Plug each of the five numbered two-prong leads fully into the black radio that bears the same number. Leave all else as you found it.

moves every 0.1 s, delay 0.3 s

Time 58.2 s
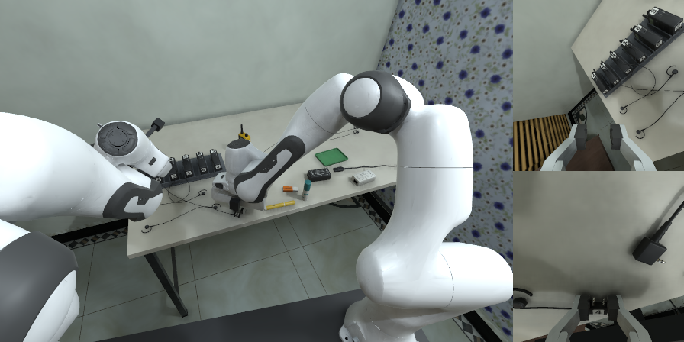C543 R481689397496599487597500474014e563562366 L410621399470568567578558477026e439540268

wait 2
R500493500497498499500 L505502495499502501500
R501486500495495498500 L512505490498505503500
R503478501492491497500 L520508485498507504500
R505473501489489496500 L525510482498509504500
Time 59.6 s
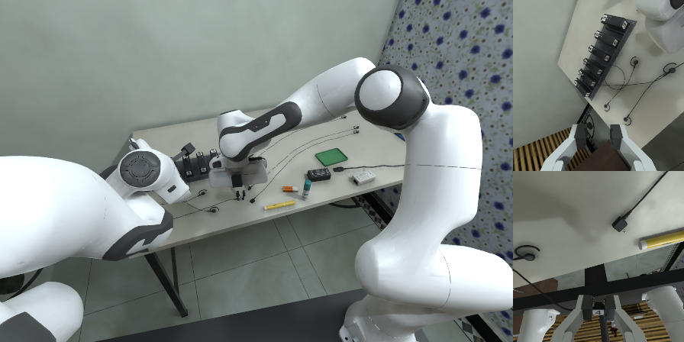C543 R484667399513590458599488506014e568562367 L432629386480569570562564455026e441542258

R478481500485490498500 L535511501499510505500
R474486497485490499500 L534510504499510505500
R471492495484490500500 L534510507499510504500
R471495495485491500500 L531509509499510503500
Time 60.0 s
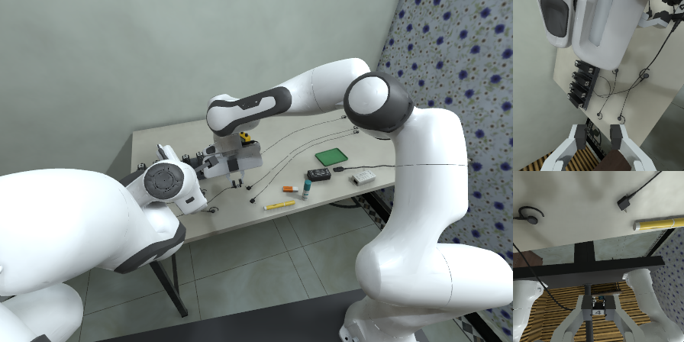C543 R481655400523579444596489525014e562568370 L447635384486569571550566445026e444544258

R477499495487493499500 L526507508499508503500
R483500495491495499500 L517505506500506502500
R491501497495497499500 L509502504
R497501499498499500500
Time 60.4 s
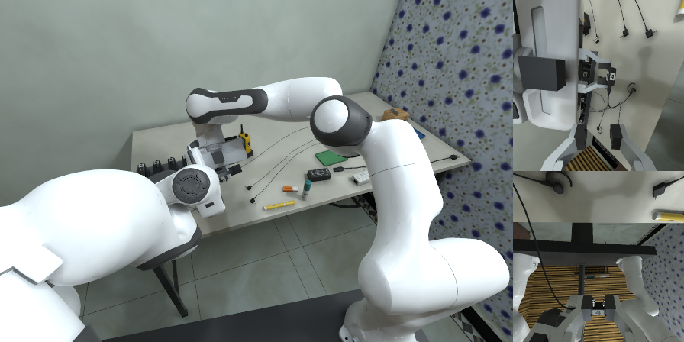C543 R469650398532565431592497540014e546584373 L462639387491569572536569438026e449547262

L500500500
hold
hold
R500500500
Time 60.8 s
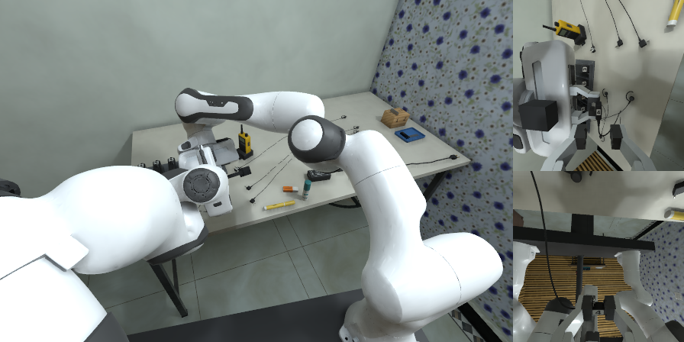C543 R464650397536559428590500544014e537593372 L466640389493569572532570436026e451548265

hold
hold
L500499500
hold
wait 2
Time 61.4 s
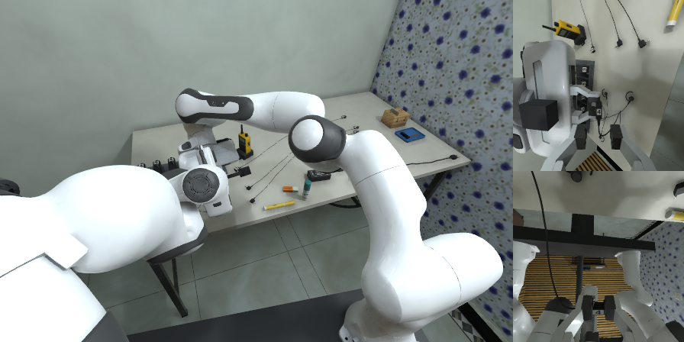C543 R464650397535559427590500544014e537593372 L466640389494569572532570436026e451548265

L500506504
L499511509501500501500
L498511511
L498510510
L499508509
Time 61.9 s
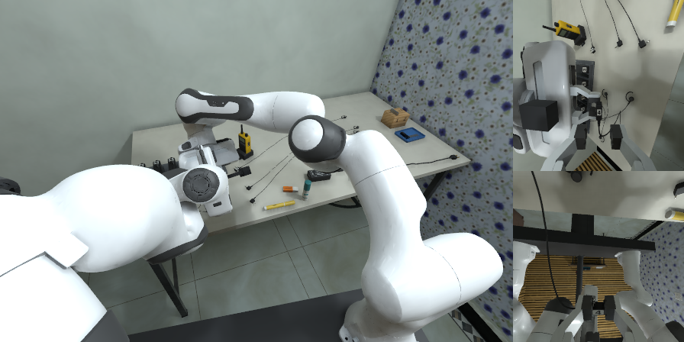C543 R464650397535559427590500544014e537593372 L467640389494569572532570436026e452548266

L500506506
L500502503
hold
L500500500
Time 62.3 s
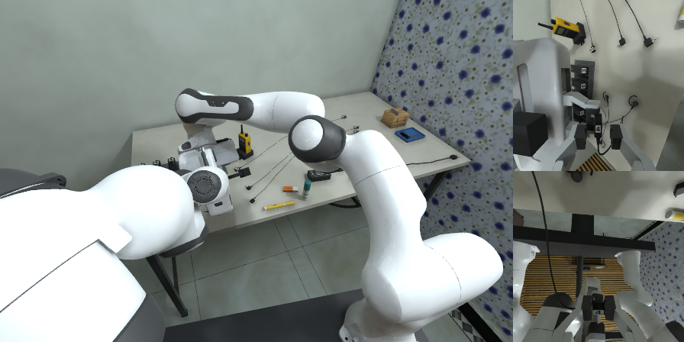C543 R464650397535559427590500544014e537593372 L466646394493569573531571436026e456552271

L500501499500500500474
L500501500
hold
hold
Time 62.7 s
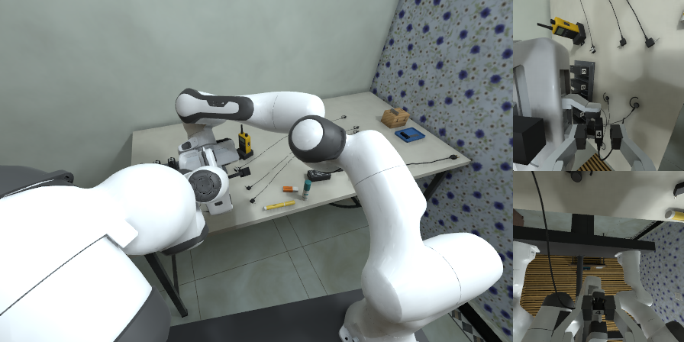C543 R464650397535559427590500544014e537593372 L466646395493569573531571436026e456552272

L500500500
hold
hold
hold
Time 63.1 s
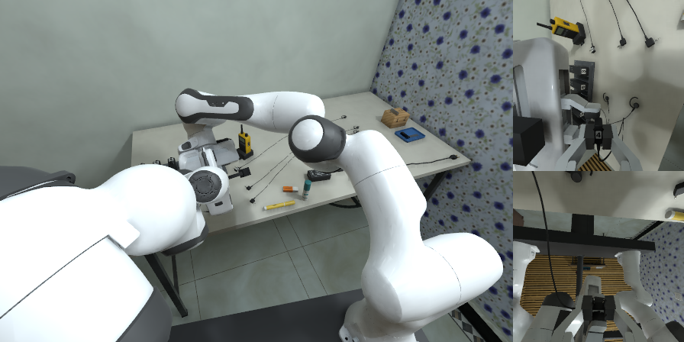C543 R464650397535559427590500544014e537593372 L466647395493568573531571436008e457553272

R500500500500500500517
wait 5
R500498504502501499500 L495498498500499498500
R499495510505503498500 L486496494499496496500
R501495518508505497500 L474493489497493493500
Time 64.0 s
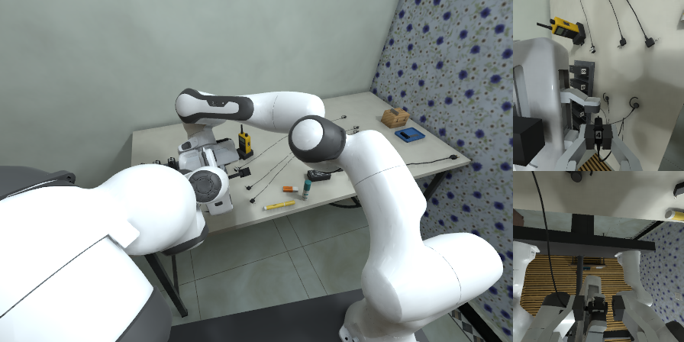C543 R464650397535559427590500544031e537593372 L466647395493568573531571436008e457553273

R507498527512508496500 L463491486495490491500
R513501532514509495500 L456490486495488490500
R516504532515510495500 L454491487495487489500
R517508530515511496500 L453492490495486489500
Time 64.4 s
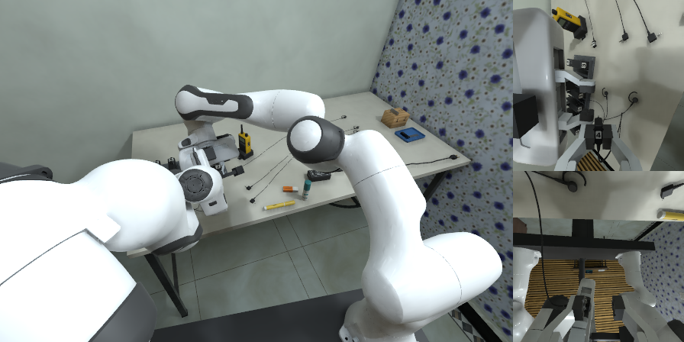C543 R464648400534562429591496541031e536593371 L462645393493570572537568437008e452549272

R519509530514511497500 L452492494494486490500
R520510529514511497500 L452493499494486491500
R518511528514512497500 L451496504494485491500
R519512528514512498500 L453497510495485491500
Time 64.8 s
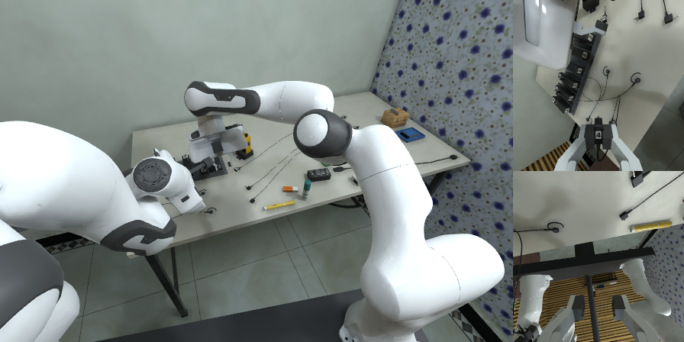C543 R470649414530574439595482525031e542587373 L443641387494576565558556441008e435538270

R519514528514512498500e521489503 L454498515495485491500e471495515
R518515527514512499500 L456500521495485491500
R518515527513513500500 L459503525495485492500
R517516528513513500500 L461504529496485492500
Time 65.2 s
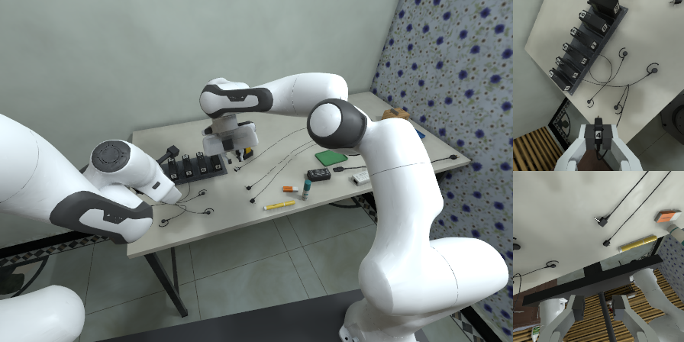C543 R479655428523585453597474500031e550581374 L419638388492582556579539453008e417532273

R516518527513513500500 L466507533496485492500
R513519527512514501500 L469509536495485493500
R510520527512514502500 L472511538496485493500
R505524526512514502500 L476515539496485493500
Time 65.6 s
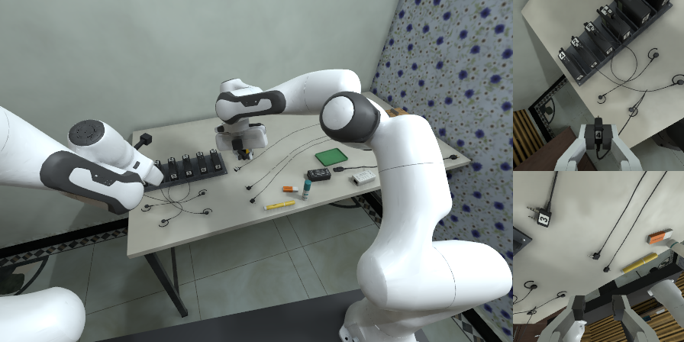C543 R487662441516593467594475476031e557578375 L401640398492587548592524471008e404532284

R498526524512514502500 L479518539496485493500
R488525520512514503500 L482520539496485494500
R478522513511514504500 L485522539496484495500
R475517507510512503500 L488526538496484495500
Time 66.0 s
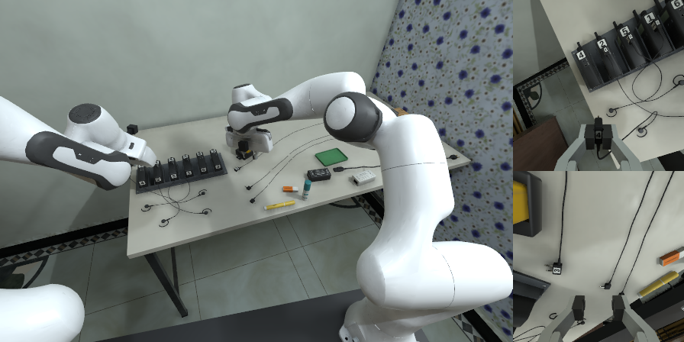C543 R491671452509598481586483452031e560579376 L388645415492592539599512492008e388538300

R478512502508509503500 L491531535496485495500
R485506500505506502500 L494532526497486496500
R493503499502502501500 L498527515498489498500
L500517507499494499500
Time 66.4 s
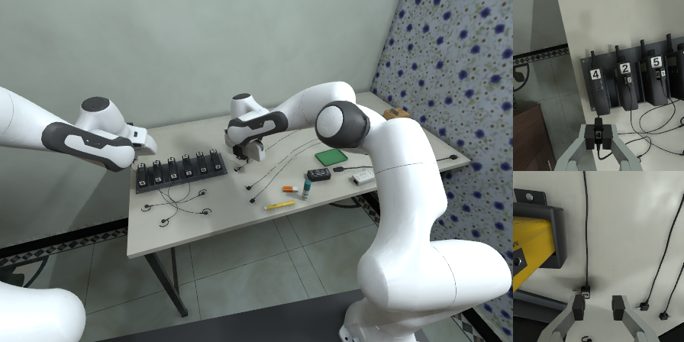C543 R484680459502600496575495434031e556585377 L380655431492595530599504517008e379549317

L502508502500498500500
hold
L501499500
hold
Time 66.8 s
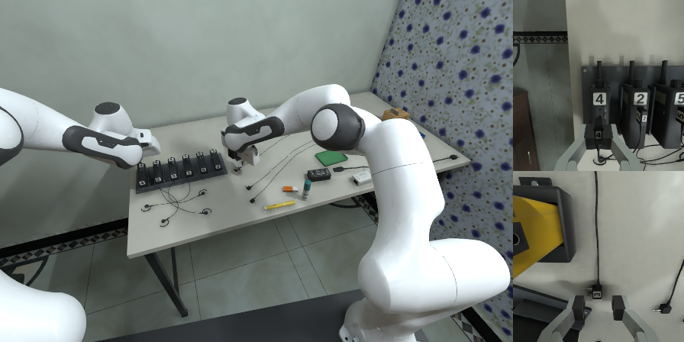C543 R480682459500600500571500430031e554585377 L378666439491597524595500532008e377560327

hold
L500503500500500499500
L500505500
L500506500500500499500
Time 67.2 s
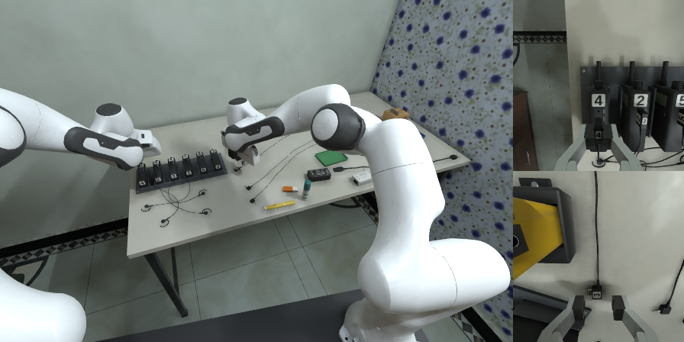C543 R480682459500600500571500430031e554585377 L378667439491597524594500533008e377560327

L500504500
L500504500
L500504500
L500503501
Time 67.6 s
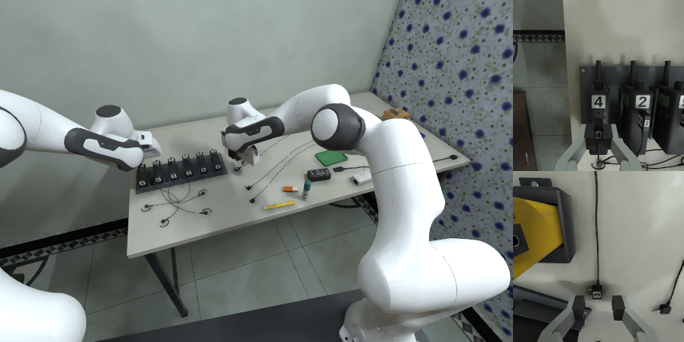C543 R480682459500600500571500430031e554585377 L378669439492597524594499533008e376561328

L500503501
L500502500
hold
hold
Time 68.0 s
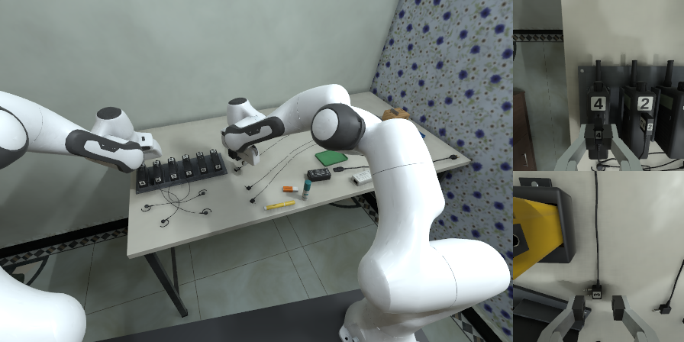C543 R480682459500600500571500430031e554585377 L378670439493597524594499533008e376562328

hold
L500504500
L500507500
L500510500
L500511500
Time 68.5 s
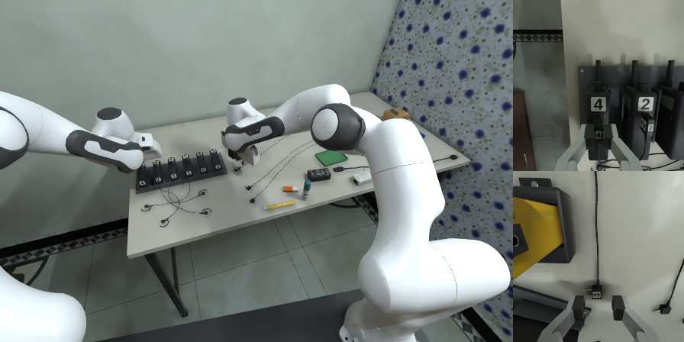C543 R480682459500600500571500430031e554585377 L378671439493597524594499533008e376562328

L501513500
L501513500
L500509500
L500502500
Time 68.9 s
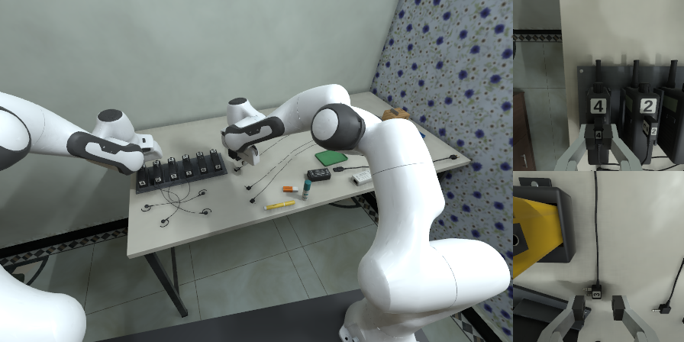C543 R480682459500600500571500430031e554585377 L378672439492597524594499533008e376563329

L500501500
hold
hold
L500499500
L500498500
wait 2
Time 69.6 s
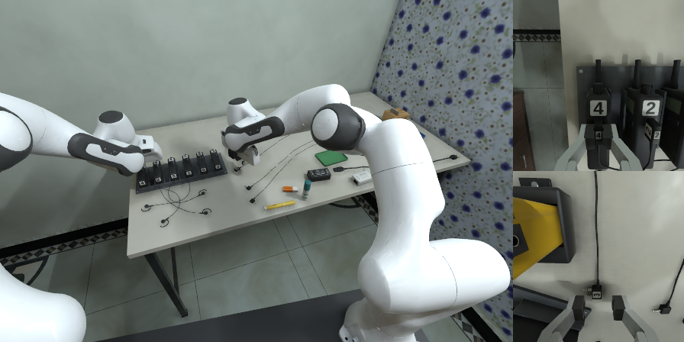C543 R480682459500600500571500430031e555585377 L378673439492597524594499533008e376563329

R499505500 L500498500500500500518
R499511500
R500515499
R500514500
R499511500
R499509499500500500470
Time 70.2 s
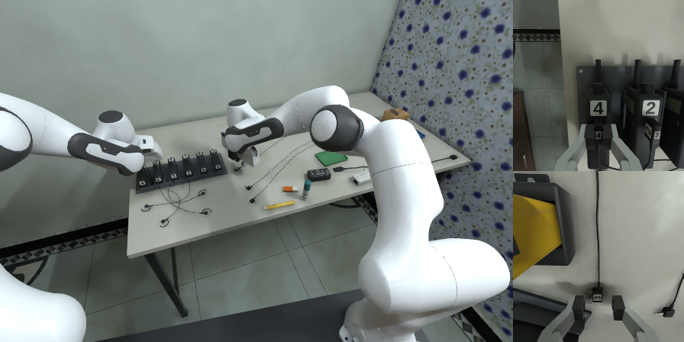C543 R480683459500600500571500430031e554587377 L378673439492597524594499533008e376563329

R500505500
hold
hold
hold
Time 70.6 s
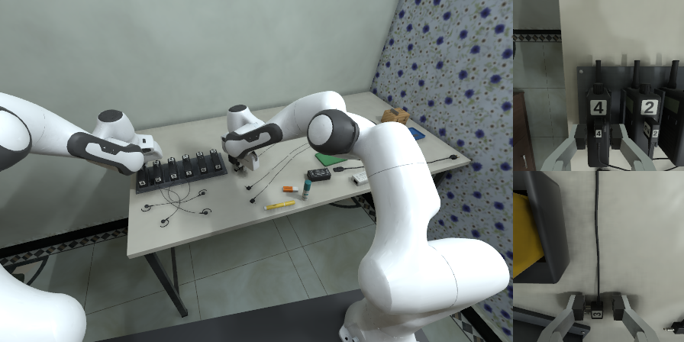C543 R479689459500600500571500430031e553590378 L378673439492597524594499533026e376563329

hold
hold
hold
R501493494500503500500
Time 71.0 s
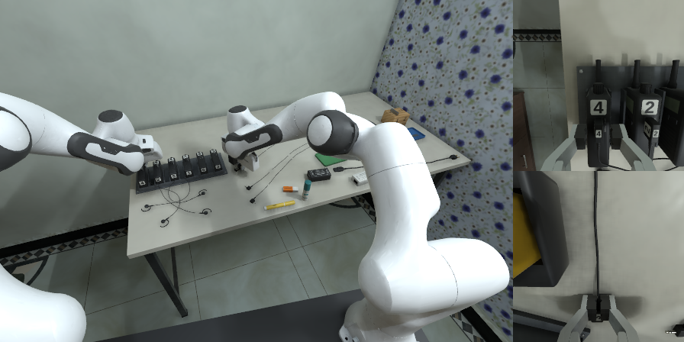C543 R479690459500600500571500430004e553590378 L378673439492597524594499533026e376563329

R502486487500508500500
R504482477500512500500
R507485467500515500500
R509490460500516500500
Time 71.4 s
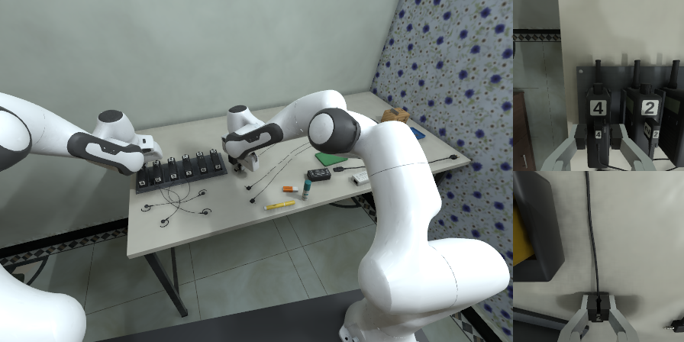C543 R480688457500600500568500427004e553588378 L378673439493597524594499533026e376563329

R508495458499516500500
R508502458498517499500
R508506461498516499500
R506511470499513500500e502491494
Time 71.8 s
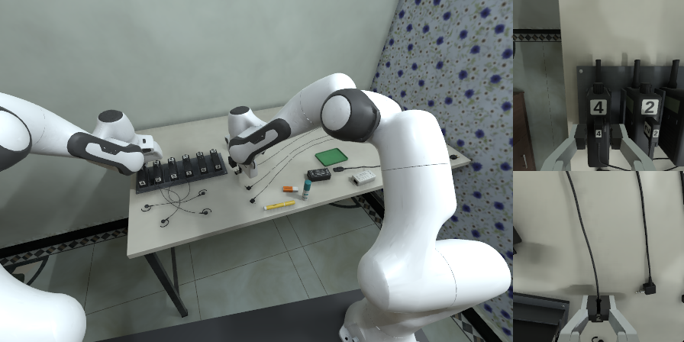C543 R483682442499600501550502413004e557573372 L378673439493597524594499533026e376563329

R504514482499509500500
R502513493499504500500
R499510498
R500507500
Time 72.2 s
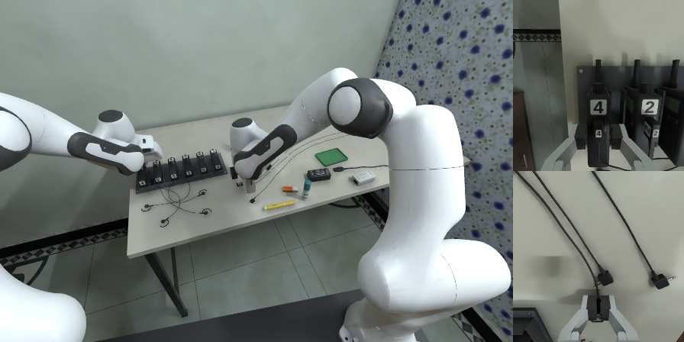C543 R486685427500600501529501404004e558564367 L378673439493597524594499533026e376563329

R500506500500500500526
hold
R500507499
R500507499
hold
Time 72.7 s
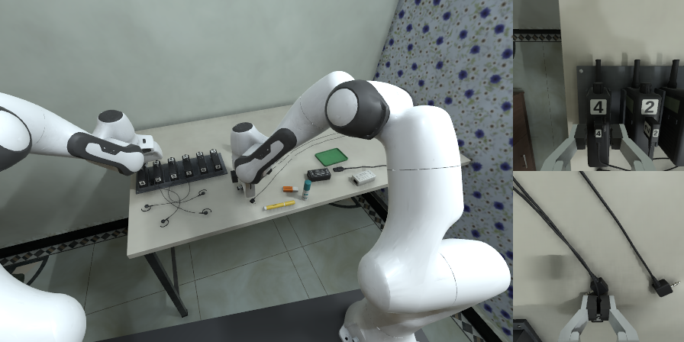C543 R486688426500600500527500404004e558565368 L378673439492597524594499533026e376563329

hold
hold
hold
hold
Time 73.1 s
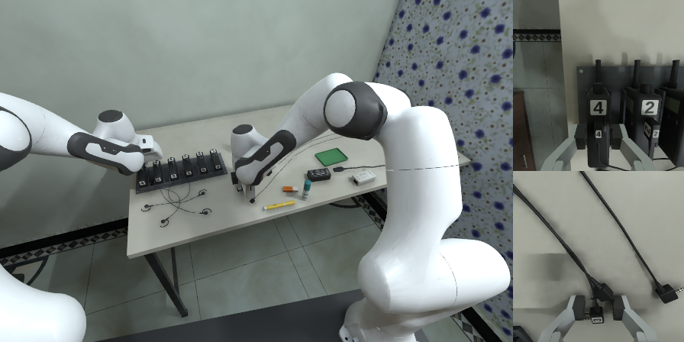C543 R486690426500600500527500404030e557567368 L378673439492597524594499533026e376563329

hold
hold
hold
hold
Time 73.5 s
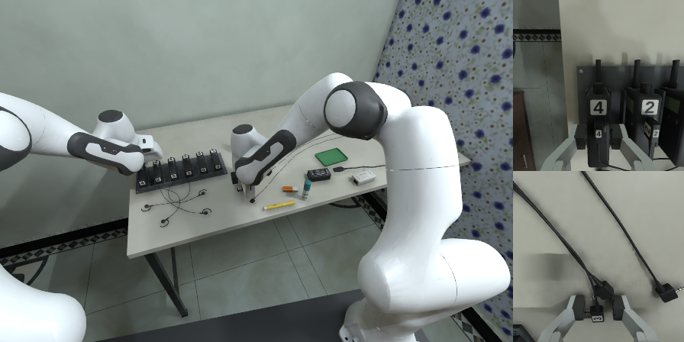C543 R486690426500600500527500404030e557566368 L378673439492597524594499533026e376563329

hold
hold
R500498500499504500500 L501494500501498499500
R500495500498508499500 L503487499503497498500
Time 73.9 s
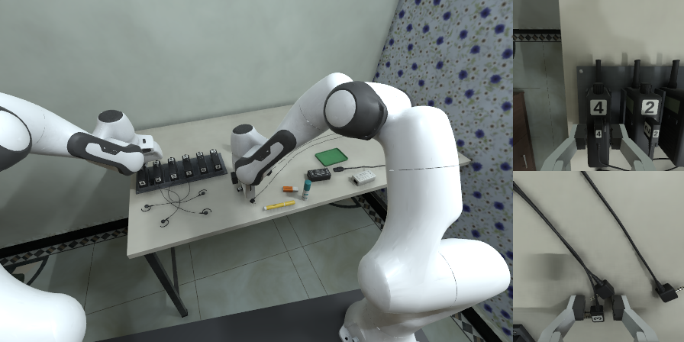C543 R486690426500600500527500404030e557566368 L378673439492597524594499533026e376563329

R500492499496512498500 L509481497505496497500
R500491499495515498500 L514479495505494496500
R500491500495517498500 L519480494505493496500
R499491500495517497500 L521482493505494495500
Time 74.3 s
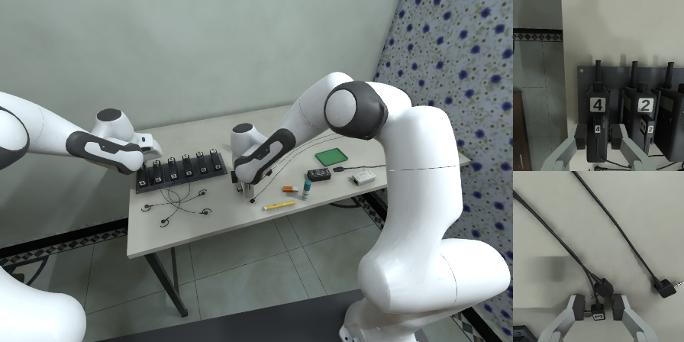C543 R486689426501600498521498402030e557566368 L379670439493596526594497535026e376561328

R499491500495516497500 L524486492505494495500
R499490501495516496500 L523488492505494495500
R499490501495516496500 L526489492505494495500
R497490500495516496500 L524490492505494495500
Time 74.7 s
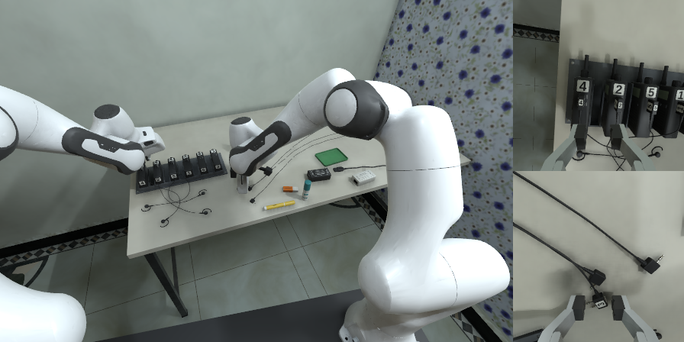C543 R486685426503599490496490401030e556565367 L387661437497594534589488543026e380554323

R498491500496516495500 L527491491505495495500
R498491501496516495500 L526493491505494495500
R497491502495516495500 L526494491505494494500
R497491502495516494500 L527494491505495494500
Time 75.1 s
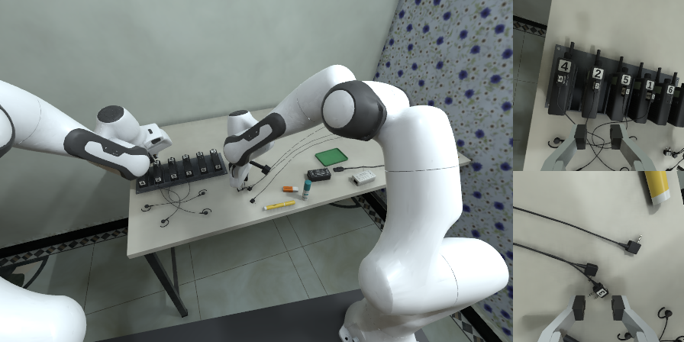C543 R485681426504598483473485405030e555565366 L396657433500592540584478550026e385549319

R496492502496516494500 L526494491504495494500
R495493502496515494500 L526495491504495495500
R495496503496515493500 L521496493504496496500
R493499503496515493500 L516499495502497497500
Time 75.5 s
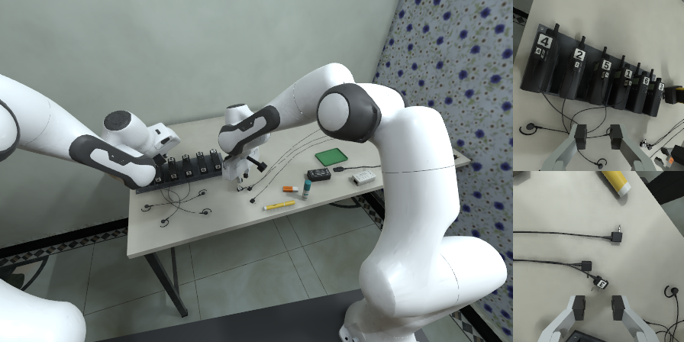C543 R484676427507596473446481418030e553566366 L410653429504587549576466555026e391546316

R493502503496515492500 L507499498501498498500
R495506503496515492500
R496509502496515492500
R498509501496515492500
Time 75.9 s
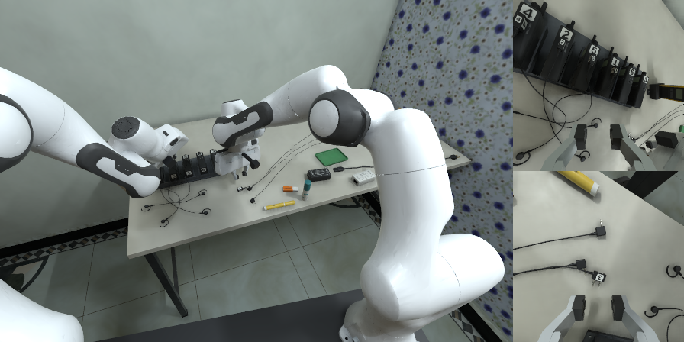C543 R481674428509594466426484435030e549570367 L419651426506584554569458558026e398544315

R499509500496515492500
R499509500497514492500
R499508500497511493500
R500505500498507495500
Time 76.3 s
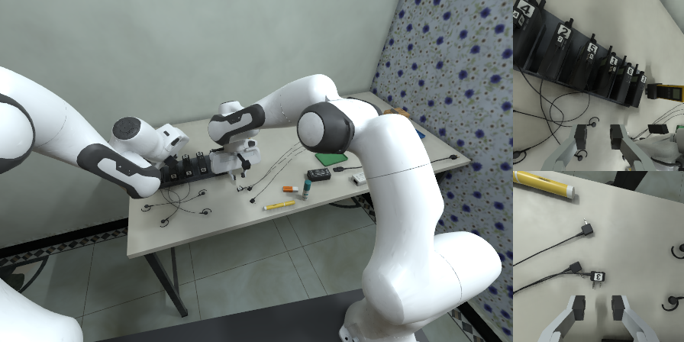C543 R480678429512590458411491456030e545577369 L420651426507584554569457559026e398544314

R500502500499504497500
R499501499
hold
hold
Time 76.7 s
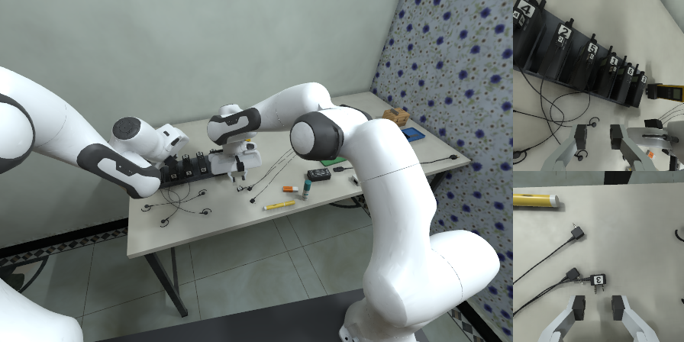C543 R480681429513587452404499473030e542583371 L419651426507584554569457559026e398544314

R499506502500496500500
R498513503500492500500
R498517501500492500500
R500514501500494500500
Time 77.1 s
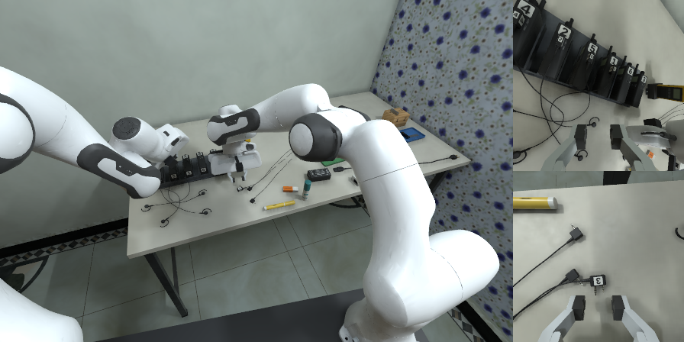C543 R479681429513586452403500474030e542583371 L419651426507584554569457559026e398544315

R500510499
R501508497
hold
hold
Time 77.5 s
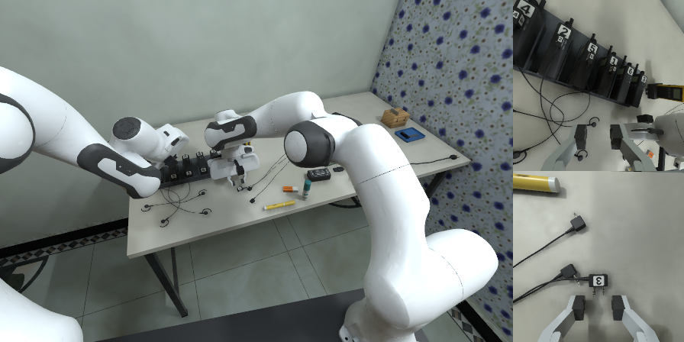C543 R479687430518586453407500464030e539589372 L419651426507584554569457559026e398544315

hold
R500500500500500500470
hold
hold
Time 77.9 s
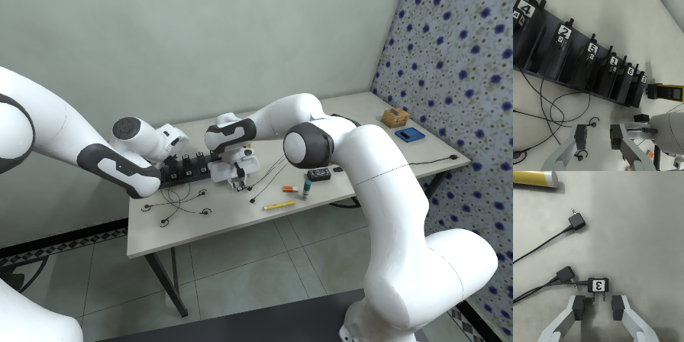C543 R479689429519586453407500463030e539589372 L419651426507584554569457559026e398544315

hold
hold
hold
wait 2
R500496500498503501500 L508497497501500499500
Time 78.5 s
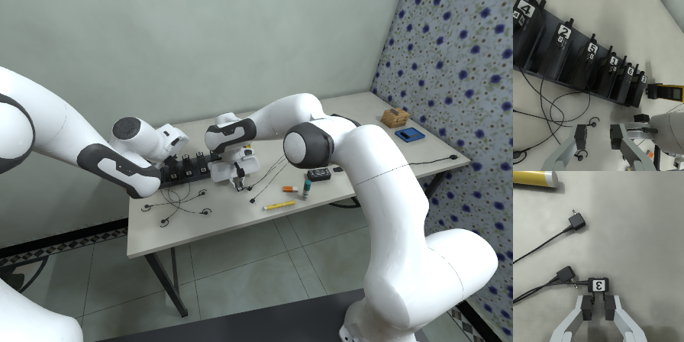C543 R479689429519586453407500463014e539589372 L419651426507584554569457559026e398544315

R500490500496507502500 L517494495501499498500
R503483500493511504500 L527489493502498498500
R504479500490513504500 L532488491502497497500
R506477501489515504500 L538487491503497496500
R506478501488515504500 L537488493503497496500
